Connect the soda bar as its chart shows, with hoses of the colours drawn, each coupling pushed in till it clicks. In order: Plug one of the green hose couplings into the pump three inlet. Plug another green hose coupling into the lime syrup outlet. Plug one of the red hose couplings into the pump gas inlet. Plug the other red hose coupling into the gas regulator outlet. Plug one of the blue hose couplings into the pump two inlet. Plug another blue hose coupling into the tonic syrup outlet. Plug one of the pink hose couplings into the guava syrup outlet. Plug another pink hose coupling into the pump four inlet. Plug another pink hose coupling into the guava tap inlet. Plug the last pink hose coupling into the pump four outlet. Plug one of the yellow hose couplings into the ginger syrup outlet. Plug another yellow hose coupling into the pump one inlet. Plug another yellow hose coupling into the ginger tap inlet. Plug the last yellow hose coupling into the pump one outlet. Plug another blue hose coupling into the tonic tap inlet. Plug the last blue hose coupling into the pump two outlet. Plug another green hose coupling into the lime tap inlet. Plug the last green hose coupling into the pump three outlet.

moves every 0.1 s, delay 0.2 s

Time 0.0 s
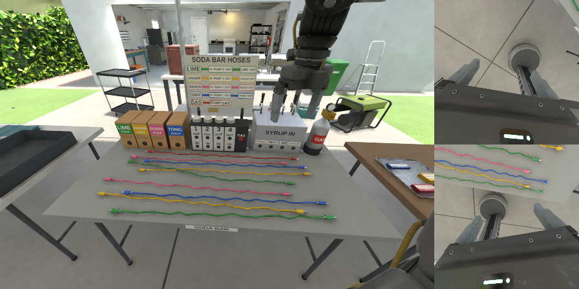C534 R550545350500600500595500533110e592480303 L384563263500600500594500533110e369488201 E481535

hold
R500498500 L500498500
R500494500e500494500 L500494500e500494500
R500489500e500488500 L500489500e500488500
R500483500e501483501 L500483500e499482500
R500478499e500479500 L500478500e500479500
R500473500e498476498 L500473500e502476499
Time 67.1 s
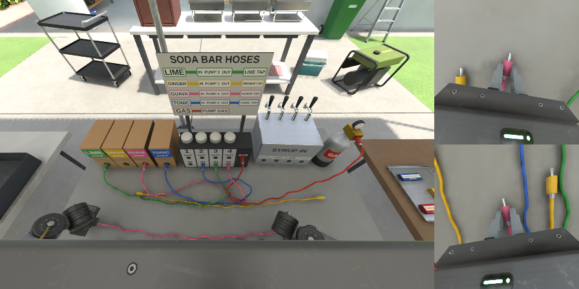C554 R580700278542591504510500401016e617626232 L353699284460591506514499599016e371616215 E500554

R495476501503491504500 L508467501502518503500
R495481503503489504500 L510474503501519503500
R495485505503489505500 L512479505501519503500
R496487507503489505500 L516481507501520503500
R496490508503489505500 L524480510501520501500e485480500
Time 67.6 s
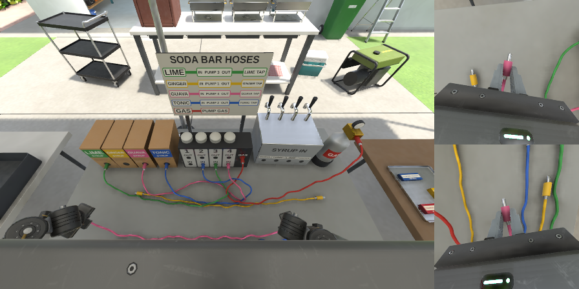C553 R577689279535592514525505403016e623622233 L357682285459589520540498592016e366608208 E500554

R497491509503488505500 L534479514502519498500e489489506
R497492510503488506500 L543482520504516495500e497500511
R496493511504489505500 L549487524505513493500
R496494513504489505500 L552489526506511492500
R496494515504489504500 L553490526506510491500
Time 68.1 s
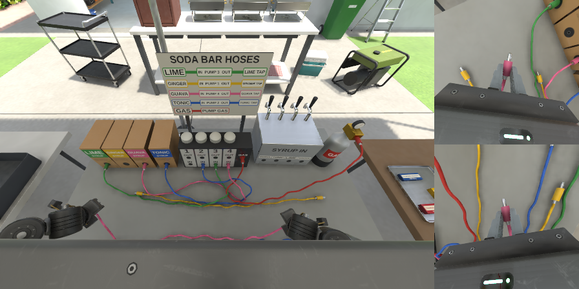C553 R575684283522594525543513411016e629616233 L373673293470588536567493574016e360601209 E500554

R496495515504489503500 L553490525506510491500
R496494519505488502500 L554492523506510490500
R495496519504488502500e501499502 L556494523505509490500
R495497520504488501500e498502498 L557495520505509490500
R494499520504488501500e497502501 L557496517504509490500
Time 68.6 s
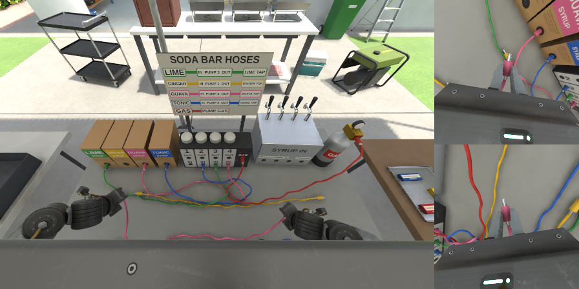C553 R573681291511593535559522423016e634612237 L401668305491587548576475559016e365610218 E500554

R495499523504487500500 L557497515503510491500
R495500523504487500500 L557498515502510492500
R494501523503488500500 L556500514502510492500
R494502523503488500500 L557500514501510493500
R494501522503488500500 L556500513501511494500
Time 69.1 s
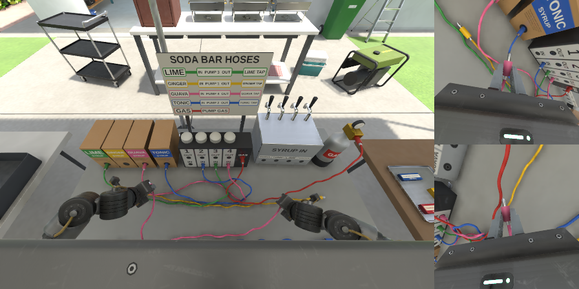C554 R570681304501590544576528441016e633612241 L433667315515583553580459543016e379625231 E500554

R494502522503487500500 L557499513501511495500
R494501523503487500500 L556500512501511495500
R494501524503488500500 L557500513502512496500
R494501525503488500500 L557500513502512497500
R493502526503488500500 L555499513502511498500
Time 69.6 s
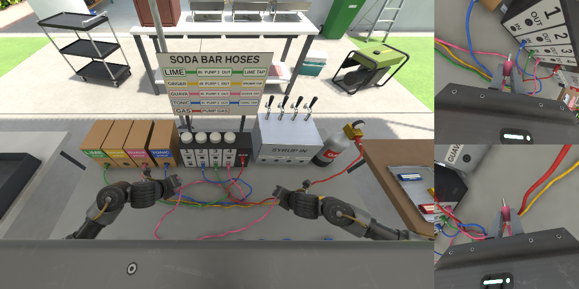C553 R567681315492588547586530459016e633612246 L459667321531581551583451527016e392633242 E500554

R493501527503487500500 L556499513502511499500
R493502528503487499500 L556500513502510500500
R493502530502488499500 L555499513501510501500
R493505531500490499500 L554499512501509501500
R494507533499493498500 L553500513502508502500
